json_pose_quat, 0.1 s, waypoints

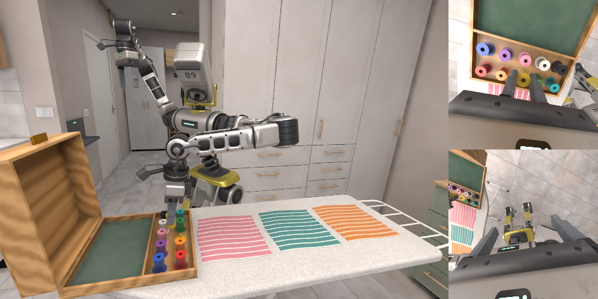R 316 -129 1338, 0 0 -100, 0 -100 0, 110. L 421 296 968, 12 -8 -99, -56 -83 0, 25. Base. Camera 708 748 1310, -72 -64 -26, -67 74 2
{"right": {"position": [0.316, -0.129, 1.338], "rotation": [0.001, -1.000, 0.000, 0.000], "gripper": 0.110}, "left": {"position": [0.421, 0.296, 0.968], "rotation": [0.023, 0.953, -0.293, 0.068], "gripper": 0.025}, "base": [0.000, 0.000, 0.000]}

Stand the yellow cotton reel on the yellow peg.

{"left": {"position": [0.401, 0.310, 0.960], "rotation": [0.019, 0.952, -0.298, 0.066], "gripper": 0.020}}
